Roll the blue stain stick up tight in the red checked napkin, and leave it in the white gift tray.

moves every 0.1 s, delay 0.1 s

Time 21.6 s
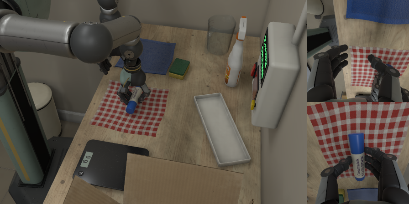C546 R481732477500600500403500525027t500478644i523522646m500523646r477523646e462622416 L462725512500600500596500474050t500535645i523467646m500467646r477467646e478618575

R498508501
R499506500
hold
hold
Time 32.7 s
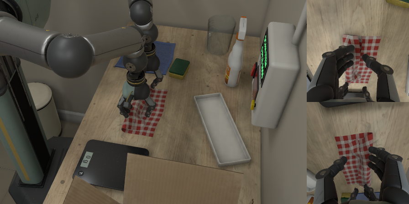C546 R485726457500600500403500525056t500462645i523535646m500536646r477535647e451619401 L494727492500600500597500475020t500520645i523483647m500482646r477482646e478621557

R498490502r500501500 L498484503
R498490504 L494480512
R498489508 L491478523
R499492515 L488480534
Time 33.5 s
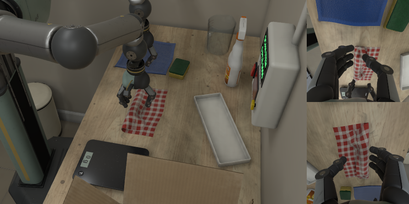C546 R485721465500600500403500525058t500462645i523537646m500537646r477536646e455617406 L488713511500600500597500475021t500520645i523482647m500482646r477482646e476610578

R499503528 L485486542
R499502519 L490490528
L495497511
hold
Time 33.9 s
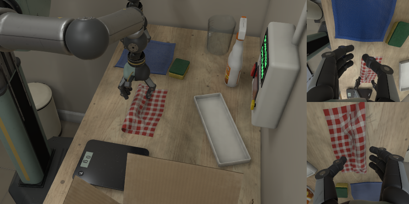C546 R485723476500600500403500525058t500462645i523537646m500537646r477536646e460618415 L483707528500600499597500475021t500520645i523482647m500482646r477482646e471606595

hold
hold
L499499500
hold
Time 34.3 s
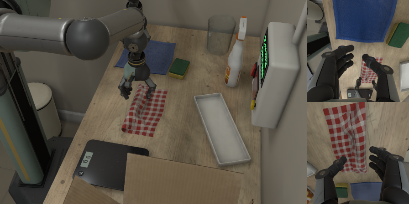C546 R485723476500600500403500525058t500462645i523537646m500537646r477536646e460618415 L483707528500600500597500475021t500520645i523482647m500482646r477482646e471606595

L500499501
L500499500
hold
hold
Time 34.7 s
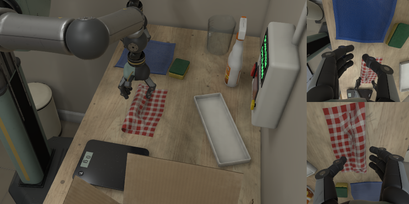C546 R485723476500600500403500525058t500462645i523537646m500537646r477536646e460618415 L483707528500600500597500475021t500520645i523482647m500482646r477482646e471606595

hold
R496515501499500494500t500503499i500497500m500497500r500497500
R494529501497500489500t500507499i500494500m500494500r500494500e506514506
R495529501498500491500t500510500i500491500m500491500r500491500e507515510
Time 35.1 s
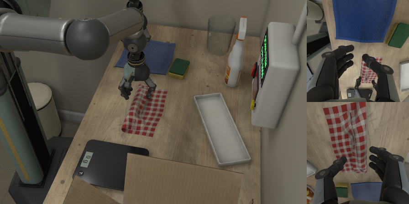C546 R485725476503600499403503525057t500462645i523537646m500536646r477536646e460619415 L483707528500600500597500475021t500520645i523482647m500482646r477482646e471606595

R497520501499500495500t500512500i500489500m500489500r500489500
R498513501t500502500i500499500m500499500r500499500
R498508500500500499500t500508498i500495499m500496499r500496499
R499504499t500519494i500489498m500490498r500490498
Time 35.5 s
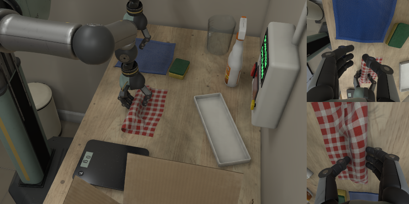C546 R484735476512599497404512524038t500472645i523527647m500527646r477527646e462624417 L483707528500600500597500475021t500520645i523482647m500482646r477482646e471606595

Rt500530488i500483496m500483496r500483496
R499499500i500484496m500484496r500484496
Rt500527488i500483495m500483495r500483495
hold
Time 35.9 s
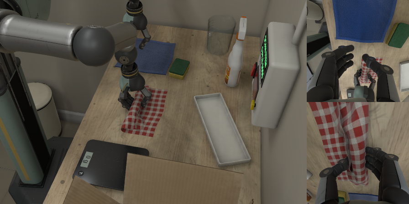C546 R484736476512599497404513524033t500476644i523526646m500526646r477525646e462625417 L483707528500600500597500475021t500520645i523482647m500482646r477482646e471606595

hold
hold
R499499500500500501500
R501497500501500506500
R503495499503500512500
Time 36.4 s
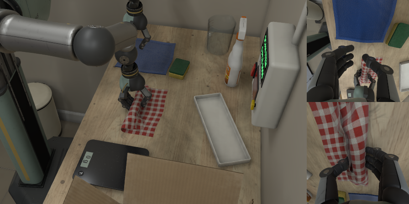C546 R484736476512599497404512524032t500476643i523526646m500526646r477525646e463625417 L483707528500600500597500475021t500520645i523482647m500482646r477482646e471606595

R504493499504500515500
R503492499505500517500
R503492499505500518500
R504492499504500518500
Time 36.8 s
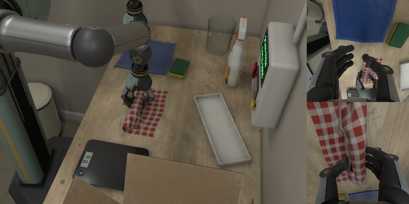C546 R485734476490599503404490524032t500476643i523526646m500526646r477525646e462625417 L483707528500600500597500475021t500520645i523482647m500482646r477482646e471606595

R504493499504500517500
R503494499504500516500
R504499499503501511500
R505504499501500505500
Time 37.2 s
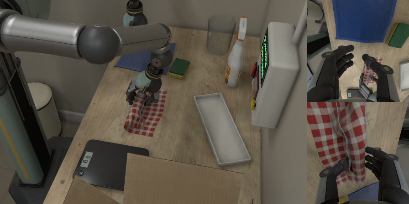C546 R487731475464593509410463523032t500476643i523526646m500526646r477525646e465627422 L483707528500600500597500475021t500520645i523482647m500482646r477482646e471606595

R503508499500500502500
R501508499
R496506500500500499500
R491502502
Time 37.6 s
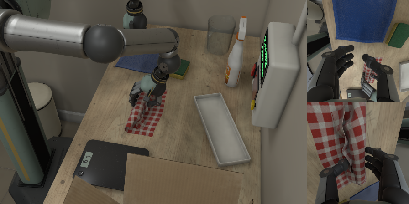C546 R489734475459591510412458523032t500476643i523526646m500526646r477525646e466630426 L483707528500600500597500475021t500520645i523482647m500482646r477482646e471606595

R489500503
R488499503
R488499503
R489499502500500499500
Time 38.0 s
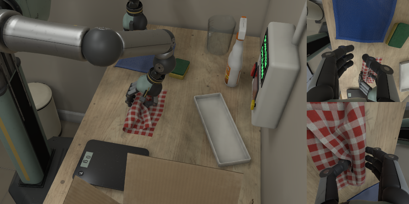C546 R485735476460591510412459523032t500476643i523526646m500526646r477525646e466631424 L483707528500600500597500475021t500520645i523482647m500482646r477482646e471606595

R490500502498500494500e497496493
R491502502497500488500e495494489
R493502501497500486500e495494490
R496501501497500487500e497495494
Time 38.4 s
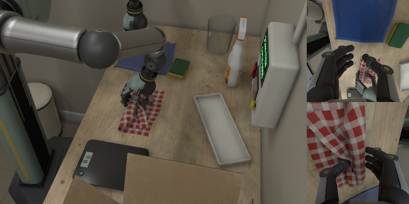C546 R481736477469595508408468524032t500476643i523526646m500526646r477525646e464629419 L483707528500600500597500475021t500520645i523482647m500482646r477482646e471607595

Re499500497
R499500500500500498500
hold
hold
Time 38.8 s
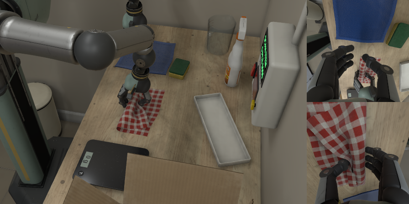C546 R480736477480598505405480524032t500476643i523526646m500526646r477525646e463628417 L483707528500600500597500475021t500520645i523482647m500482646r477482646e471607595

R499500500500500500500
Rt500524490i500486496m500486496r500486496
Rt500509497i500496499m500496499r500496499
Rt500492501i500507500m500507500r500507500
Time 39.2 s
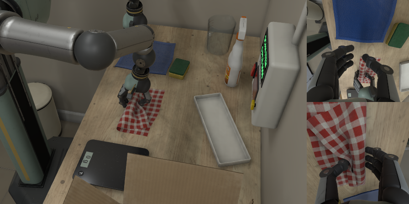C546 R480736477480598505405480524032t500476643i523526646m500526646r477526647e463628417 L483707528500600500597500475021t500520645i523482647m500482646r477482646e471607595

Rt500485501i500511500m500511500r500511500
Rt500483501i500512500m500512500r500512499
Rt500488501i500508500m500508500r500508500
Ri500503500m500503500r500503500
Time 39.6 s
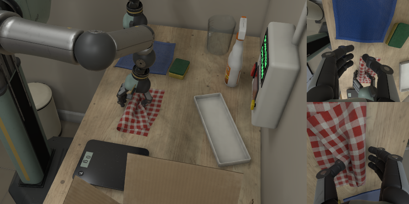C546 R480736477480598505405480524053t500466644i523536646m500536646r477536646e463628417 L483707528500600500597500475021t500520645i523482647m500482646r477482646e471607595

Rt500495501
R500500500
Rt500496500
R500499499t500496500
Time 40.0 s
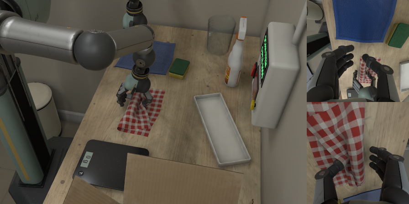C546 R480736477481598505405480524058t500462645i523537646m500537646r477537646e463628417 L483707528500600500597500475021t500520645i523482647m500482646r477482646e471607595

R501498499
R501495500500500499500
R500492500499500498500t500501500
R499488500499500496500
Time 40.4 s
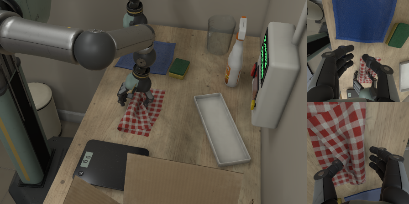C546 R481735477482598505405481524061t500459645i523537646m500537646r477537646e462627417 L483707528500600500597500475021t500520645i523482647m500482646r477482646e471607595

R500483501499500494500
R498478501498500491500
R494475501497500488500t500501500
R494479501497500489500
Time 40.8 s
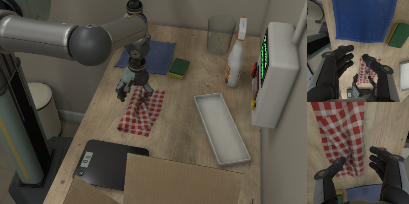C546 R481727477493600502403492525060t500460645i523537646m500537646r477537646e461623415 L483707528500600500597500475021t500520645i523482647m500482646r477482646e471607595

R496490501
R498498500
hold
hold
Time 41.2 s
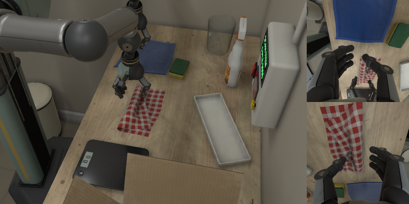C546 R480723477500600500403500525059t500461645i523537646m500537646r477537646e460619414 L483707528500600500597500475021t500520645i523482647m500482646r477482646e471607595

hold
R500514499t500502500i500498500m500498500r500498500
R501528498t500505500i500495500m500495500r500495500e506516505
R500528498t500508500i500492500m500492500r500492500e505515504
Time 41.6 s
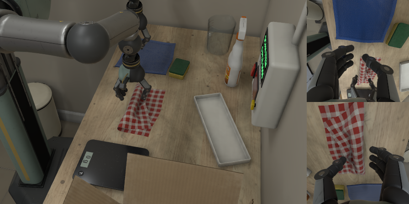C546 R480728477500600500403500525058t500461645i523537646m500537646r477537646e460620414 L483707528500600500597500475021t500520645i523482647m500482646r477482646e471607595

R500519499t500511500i500489500m500489500r500489500
R499512500t500512500i500488500m500488500r500488500
R498507500t500503500i500499500m500499500r500499500
R498503500t500513497i500494499m500494499r500494499
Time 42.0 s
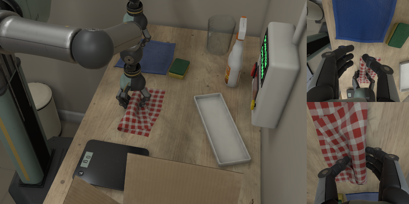C546 R481736476500600500403499525036t500472645i523525646m500525646r477525647e462626415 L483707528500600500597500475021t500520645i523482647m500482646r477482646e471607595

Rt500524491i500488496m500488496r500487496
Rt500530487i500483495m500483495r500482495
Ri500484495m500484495
hold
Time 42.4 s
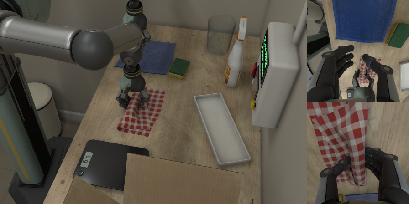C546 R481736476500600500403500525031t500476644i523524646m500524646r477524646e462626415 L483707528500600500597500475021t500520645i523482647m500482646r477482646e471607595

Rt500528488
Rm500484496
hold
R501496500
R503492499i500484495
R505487499m500484495
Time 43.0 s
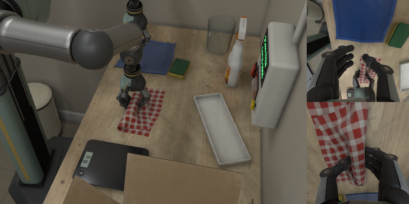C546 R481735476500600500403500525031t500476644i523524646m500524646r477524646e462626415 L483707528500600500597500475021t500520645i523482647m500482646r477482646e471607595

R506485498
R508484498
R510484498
R511484497
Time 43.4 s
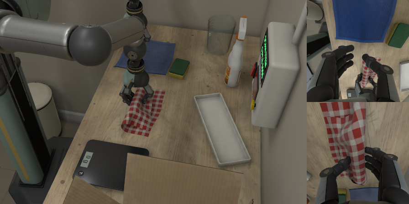C546 R485729475500600500403500525031t500476644i523524646m500524646r477524646e461623415 L483707528500600500597500475021t500520645i523482647m500482646r477482646e471607595

R510486497
R506491498
hold
hold
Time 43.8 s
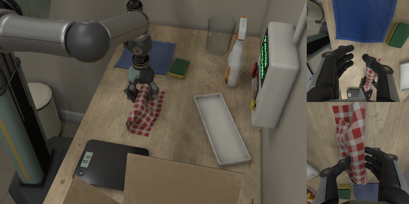C546 R489725474500600500403500525031t500476644i523524646m500524646r477524646e460620414 L483707528500600500597500475021t500520645i523482647m500482646r477482646e471607595

hold
R495503502
R491506502
R489509502
R488511503
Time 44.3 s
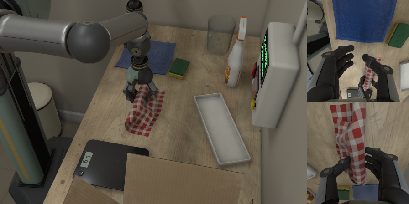C546 R487726475500600500403500525031t500476644i523524646m500524646r477524646e460621414 L483707528500600500597500475021t500520645i523482647m500482646r477482646e471607595

R487513503
R488514503e503507503
R490512502
R491510502
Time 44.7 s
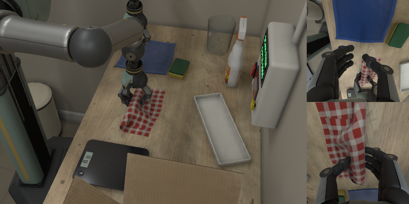C546 R482732476500600500403500525031t500476644i523524646m500524646r477524646e461624415 L483707528500600500597500475021t500520645i523482647m500482646r477482646e471606595

R493508501
R495505501
hold
R498500500
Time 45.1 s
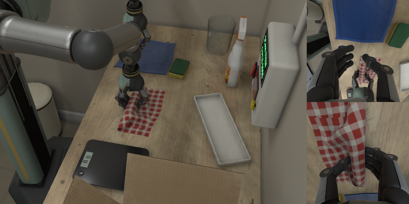C546 R480736477500600500403500525031t500476644i523524646m500524646r477524646e462626415 L483707528500600500597500475021t500520645i523482647m500482646r477482646e471606595

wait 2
R499499500t500527488
Rt500518493i500491498m500491498r500491498
R499498500t500500499i500503500m500504500r500504500
Rt500487501i500512501m500512501r500512501
R499496500t500484501i500514500m500514500r500514500
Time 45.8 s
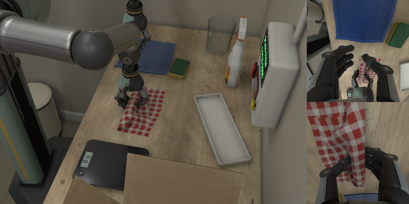C546 R479736477500600500403500525032t500476644i523525646m500525646r477525646e462626415 L483707528500600500597500475021t500520645i523482647m500482646r477482646e471606595

R499494501
R499492501t500492501i500505500m500505500r500505500
R499490501t500497500
R500487501
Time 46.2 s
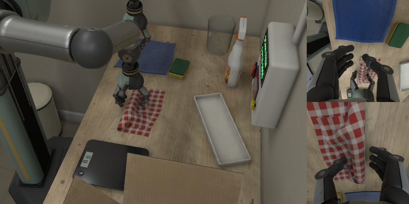C546 R479733477500600500403500525059t500462645i523537646m500537647r477537647e461625415 L483707528500600500597500475021t500520645i523482647m500482646r477482646e471606595

R499483501
R499478501
R499476501
R499484502
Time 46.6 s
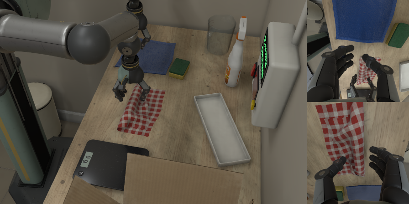C546 R480725477500600500403500525059t500461645i523537647m500537647r477537647e460621414 L483707528500600500597500475021t500520645i523482647m500482646r477482646e471606595

R499494501
hold
hold
hold
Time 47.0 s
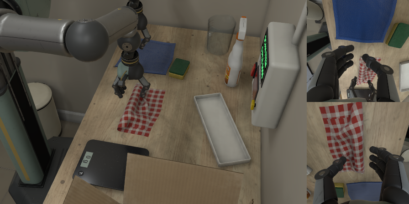C546 R480723477500600500403500525059t500461645i523537647m500537647r477537647e460619414 L483707528500600500597500475021t500520645i523482647m500482646r477482646e471606595

R497505502501500507500t500498500i500502500m500502500r500502500
R496510504503500515500t500495500i500505500m500505500r500505500e506510508
R496515505505500517500t500494500i500506500e507515510
R497517505505500515500m500504500r500504500e507517510
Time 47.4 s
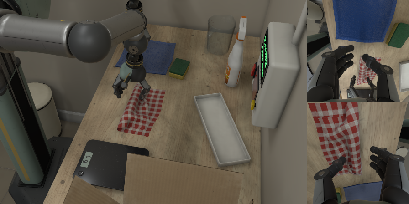C546 R479726479486599503404485525064t500459645i523540647m500540647r477540647e461621415 L483707528500600500597500475021t500520645i523482647m500482646r477482646e471606595

R498517505503500511500
R499513504501500506500t500499500i500501500
R501507508501500503500
R505502513
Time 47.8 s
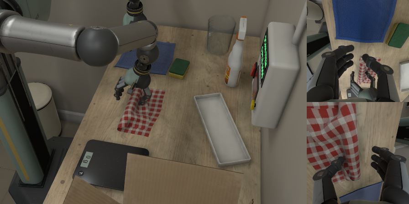C546 R478733481471595507408470524069t500456645i523543647m500542647r477542647e464627419 L483707528500600500597500475021t500520645i523482647m500482646r477482646e471606595

R510499516500500501500
R513499518500500502500
R515499519
R515499518501500501500
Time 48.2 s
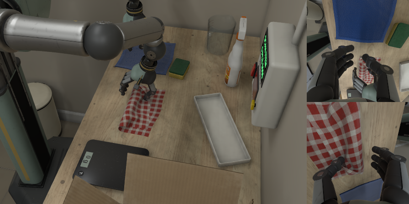C546 R483733488469595508408468523069t500456645i523543647m500542647r477542647e467629427 L483707528500600500597500475021t500520645i523482647m500482646r477482646e471606595

R515499517
R515500517
R516499517
R515497516
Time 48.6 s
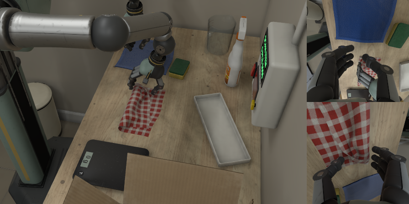C546 R491733496468594509409466523069t500456645i523543647m500542647r477542647e469630438 L483707528500600500597500475021t500520645i523482647m500482646r477482646e471606595

R513492514499500498500
R510486511499500495500
R504480505498500491500
R498479499497500489500
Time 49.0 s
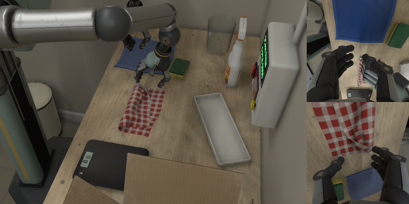C546 R497729502472596507407471524069t500456645i523543647m500542647r477542647e470628446 L483707528500600500597500475021t500520645i523482647m500482646r477482646e471606595

R496485498498500493500
hold
hold
hold
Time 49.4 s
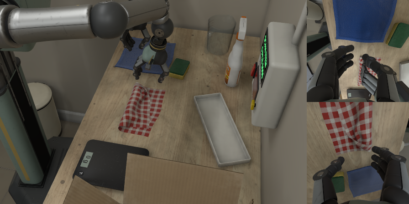C546 R496724501480598505405480524069t500456645i523543647m500542647r477542647e469623442 L483707528500600500597500475021t500520645i523482647m500482646r477482646e471606595

hold
R498499499
R498499498
R498499498
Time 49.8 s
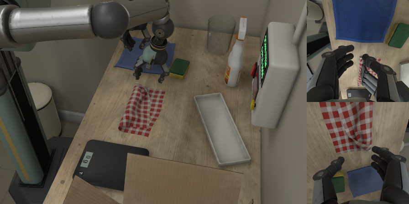C546 R496724501480598505405480524069t500456645i523543647m500542647r477542647e469623442 L483707528500600500597500475021t500520645i523482647m500482646r477482646e471606595

hold
hold
R496498491498500492500t500502500i500498500m500498500r500498500
R493497483497500485500t500505500i500495500m500495500r500495500
